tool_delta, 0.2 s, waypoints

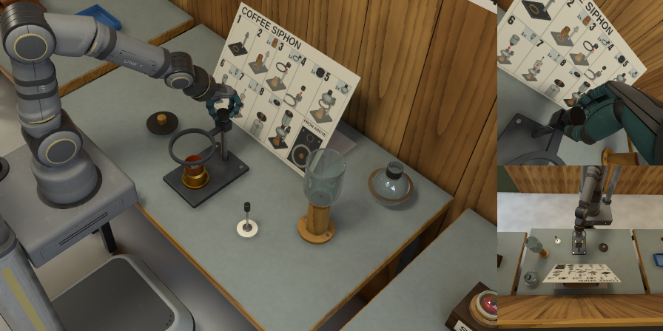R -65 998 1020, -1 100 0, 88 1 48, 25, tips 13 21 104, 18 59 106, 3 58 105. Base. Camera 1178, 0 76 65, 100 0 0

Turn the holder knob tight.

R501500500499500531484t503517495i499485496m501495498 B500500500
